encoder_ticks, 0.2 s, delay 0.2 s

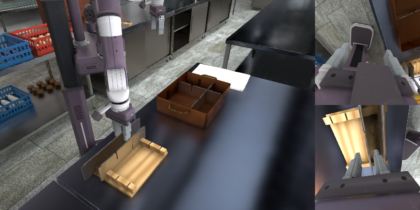R joints 99 34 24 92 0 29 -134, -6 -593 141, -1 -1 -100, -57 82 0, 33. L joints -41 24 -11 112 0 55 41, 345 -60 337, 0 0 -100, 0 -100 0, 94. Torso joints 772. Base. Camera -114 -1187 685, 31 76 -57, 93 -38 1
3177,2431,2321,3100,2043,2383,526,33,1582,2324,1918,3323,2048,2674,2514,94,772,0,0,2048

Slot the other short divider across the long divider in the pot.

3176,2477,2337,3076,2042,2345,528,25,1582,2325,1918,3322,2048,2675,2514,94,772,0,0,2048
